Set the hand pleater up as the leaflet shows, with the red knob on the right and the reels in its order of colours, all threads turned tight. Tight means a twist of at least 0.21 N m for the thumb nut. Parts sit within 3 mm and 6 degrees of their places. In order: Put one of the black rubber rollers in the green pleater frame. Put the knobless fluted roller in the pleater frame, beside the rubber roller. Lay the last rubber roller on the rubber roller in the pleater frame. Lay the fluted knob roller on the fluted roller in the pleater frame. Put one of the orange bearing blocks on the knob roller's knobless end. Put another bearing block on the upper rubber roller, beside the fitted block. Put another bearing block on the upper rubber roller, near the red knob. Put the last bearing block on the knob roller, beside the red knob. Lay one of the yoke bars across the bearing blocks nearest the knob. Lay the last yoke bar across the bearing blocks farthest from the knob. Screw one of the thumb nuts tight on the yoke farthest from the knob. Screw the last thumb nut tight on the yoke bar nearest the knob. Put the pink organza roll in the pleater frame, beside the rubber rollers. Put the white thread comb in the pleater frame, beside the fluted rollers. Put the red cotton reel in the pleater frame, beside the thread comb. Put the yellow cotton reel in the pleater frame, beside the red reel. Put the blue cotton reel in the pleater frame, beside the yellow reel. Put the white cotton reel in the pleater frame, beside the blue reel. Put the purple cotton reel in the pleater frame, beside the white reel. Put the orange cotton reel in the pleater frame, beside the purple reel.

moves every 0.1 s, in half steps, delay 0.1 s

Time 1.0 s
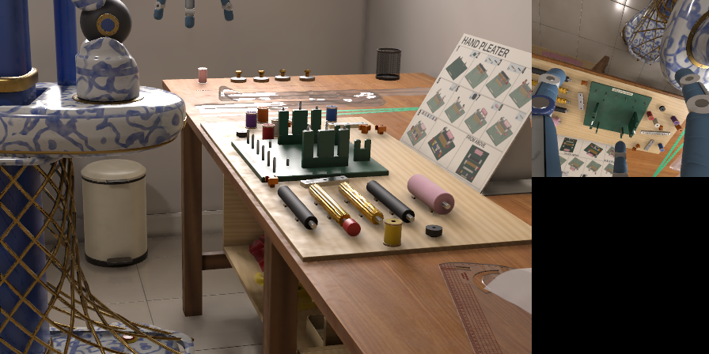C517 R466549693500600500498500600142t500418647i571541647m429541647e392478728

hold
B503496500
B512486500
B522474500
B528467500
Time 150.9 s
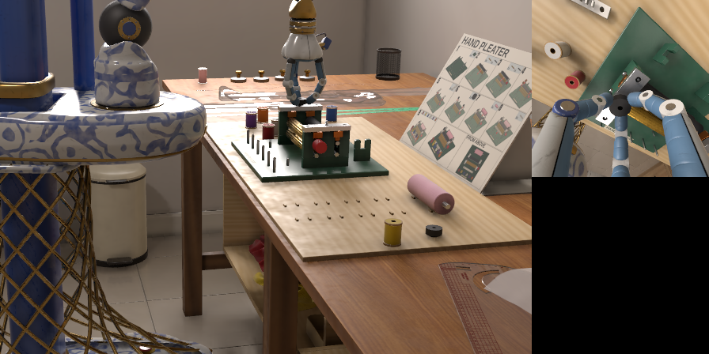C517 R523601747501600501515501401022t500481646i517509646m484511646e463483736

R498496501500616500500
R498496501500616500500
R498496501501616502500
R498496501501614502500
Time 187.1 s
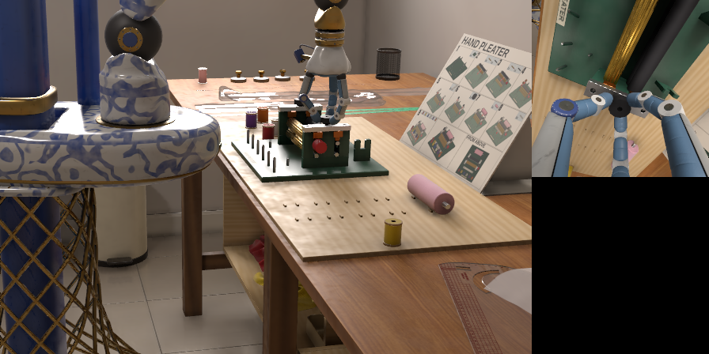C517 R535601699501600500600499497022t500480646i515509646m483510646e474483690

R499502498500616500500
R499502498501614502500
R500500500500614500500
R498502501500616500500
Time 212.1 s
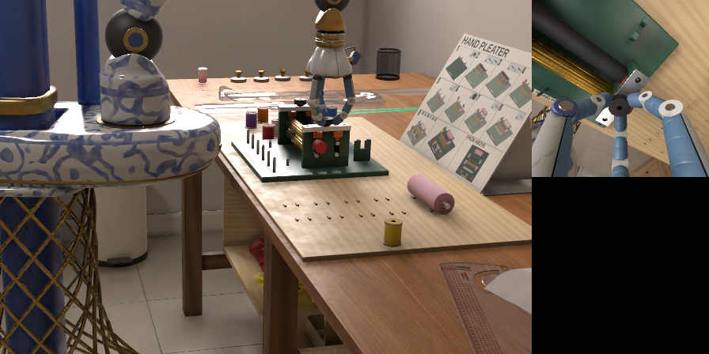C517 R535601699501600500524500403021t500480646i515509646m484510646e474484694

R499496503500614500500
R501498502500616500500
R501498502500614500500i484488490m516484488
R501496504500614500500
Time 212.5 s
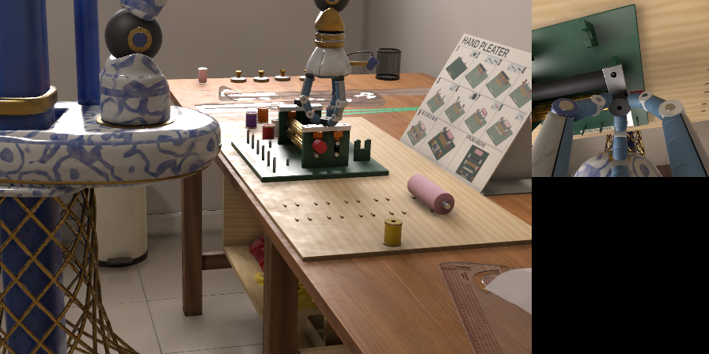C517 R535601699500600500445500417021t500480646i516509646m484509646e474484698

R501498504500616500500
R501498504500608500500
R503496501500570500500
hold
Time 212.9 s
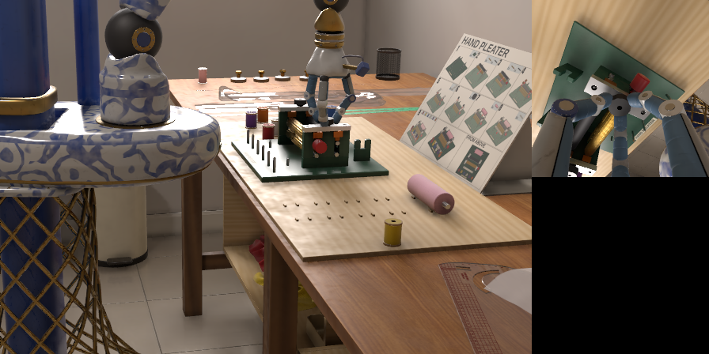C517 R535601699500600500402500482021t500480646i516509646m484509646e474485703

hold
hold
Rt500508496i492494496m508492495
R503498501499496498500t500499500i499500500m501500500e499500509
Ri501500500m499500500e498500513
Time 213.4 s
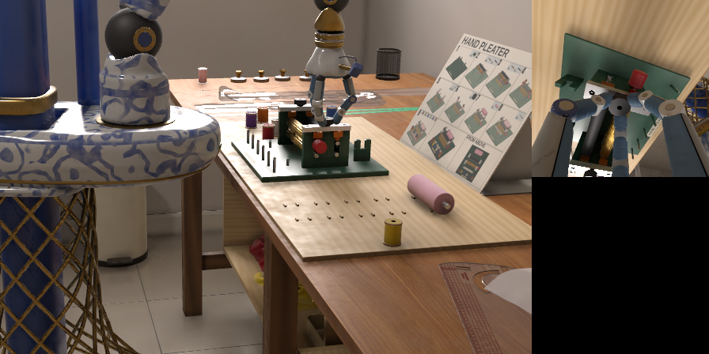C517 R535601699500600500400500494022t500480646i517509646m484510646e473485705

R503498501500488500500t500498500i501500500m499500500
R502498499500452500500t500498500i501500499m498500499
R500500500500414500500t500498500i501500499
R500500500500394500500t500499500m498500500
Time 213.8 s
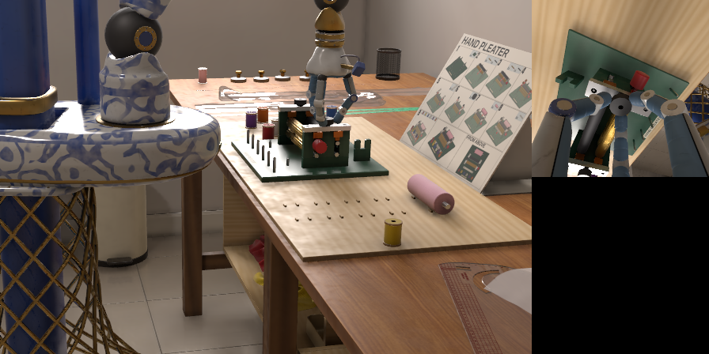C517 R535601699501600500402501480027t500478646i519511647m482511646e473485705

R500500500500388500500i500499499m499500500
R500500500500388500500
R499498498500388500500m500501500
R500498500500388500500
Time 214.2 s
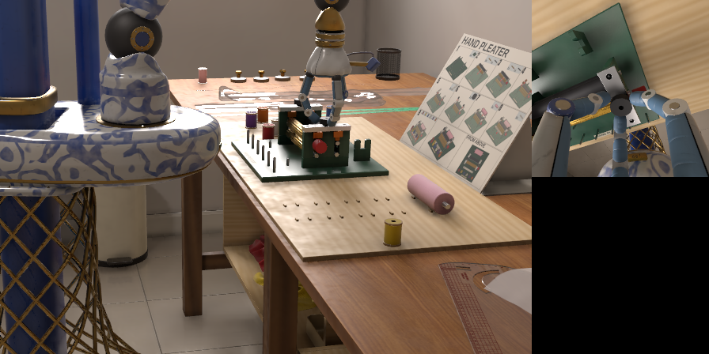C517 R535601699500600500454500411029t500477646i520511646m481511646e474484699

R500500500502388499500i501500500m499501500
R500500500502388499500t500499500i501501500
R499500498500390500500m499500500
R500500500500390500500i501501501
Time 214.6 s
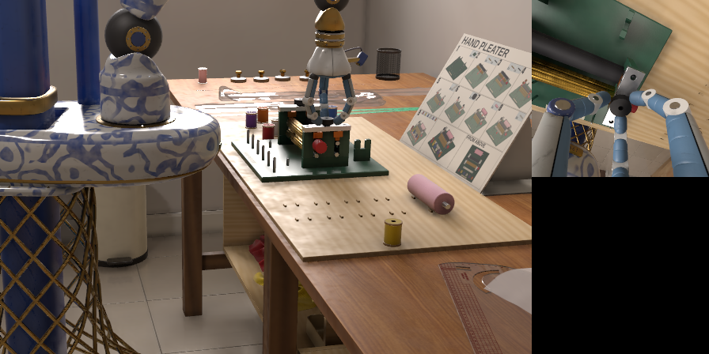C517 R535601699501600500522500402030t500477646i520511646m480512646e474484696

R500500500500388500500m499500501
R500498500500388500500t500499501
R500498500500390500500
R500500500500390500500
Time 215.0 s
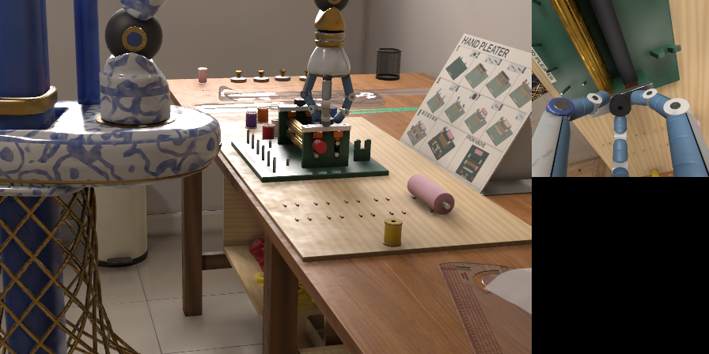C517 R535601699501600500590499456032t500476646i521512647m479512647e475483691

R500500500500388500500
R500500500500388500500
R500500500500388500500
R500500500500388500500
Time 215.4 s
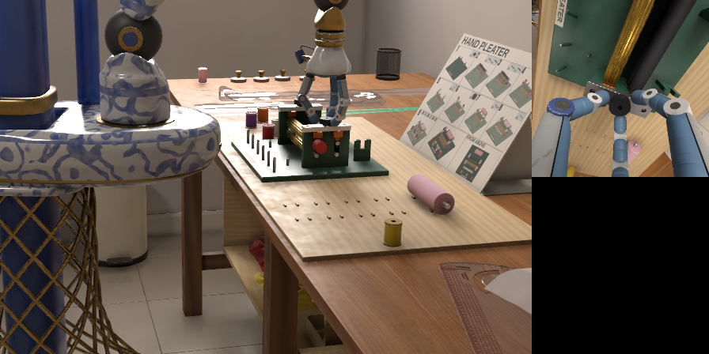C517 R535601699501600500597499525033t500475647i521512647m479512647e475483688

R500500500500388500500
R499500498500390500500
R500500500500396500500
R500498500500432500500
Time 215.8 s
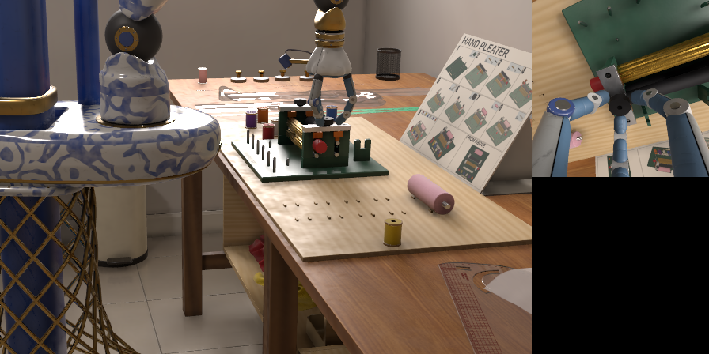C517 R535601699501600500550499587033t500475647i521512647m479512647e476484684

R500498500
hold
hold
Rt500506500i495498500m505497500
R500500500500502500500
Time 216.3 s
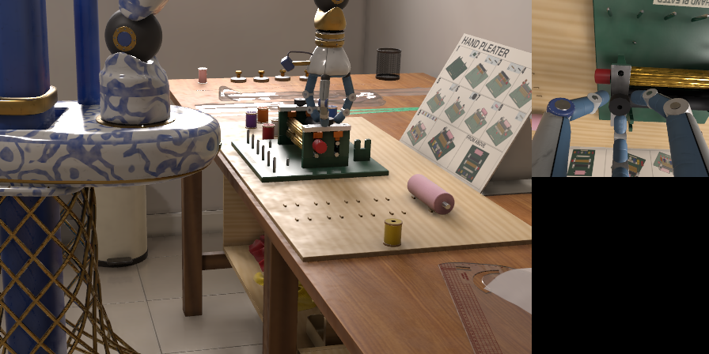C517 R535601699501600500522499598033t500475647i521512647m479512647e476484682

R500500500500504500500t500506500i495497500m505497500
R500500500500510500500t500500499i495497500
R500500500500548500500t500505498i495497498m506497498
R500500500500588500500t500512495i488493493m513492493
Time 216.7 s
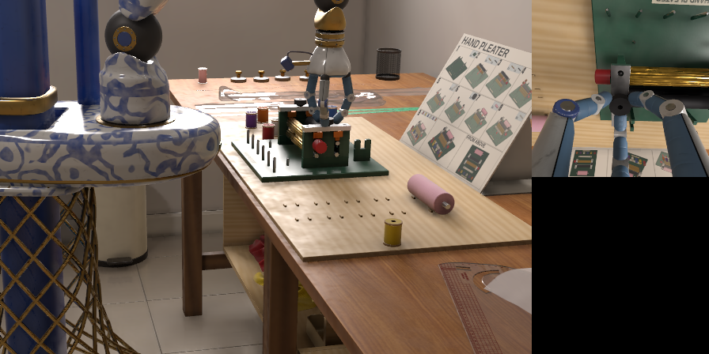C517 R535601699501600500529499596025t500478647i517510648m483510648e476484683

R500500500500610500500t500517492i481491488m519488488
R500500500500616500500t500517492i478492488m520485487
R500498500500616500500t500514494i480495491m515486490
R500498500500616500500t500511495i483499492m511486492
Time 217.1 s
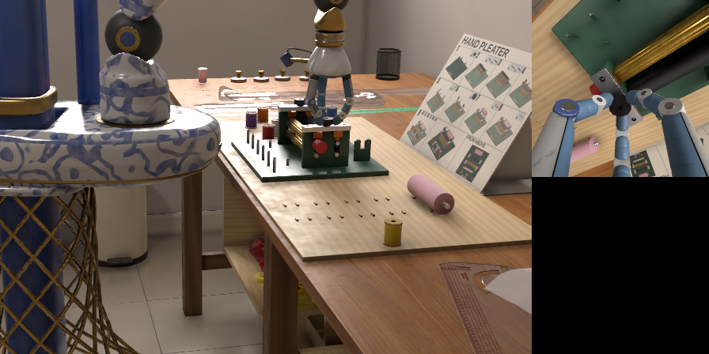C517 R535601699501600500588499548021t500481646i518506646m486512646e475484687

R501498502500616500500i480499492m511484492
R500498500500616500500t500513494i478500490m512481490
R500498500500616500500t500515493i476500489m513478488
R500498500500616500500t500517492i476497488m512476488
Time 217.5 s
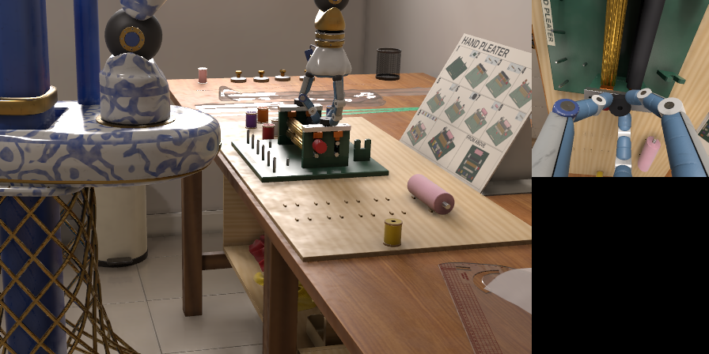C517 R535601699501600500598499478022t500481646i517506646m488515646e475484691

R500498500500618500500i477498489m510474488
R495498498500618500500i480501491m509471488
R494498496500618500500i480505492m507469488
R493498498500616500500t501517491i480508492
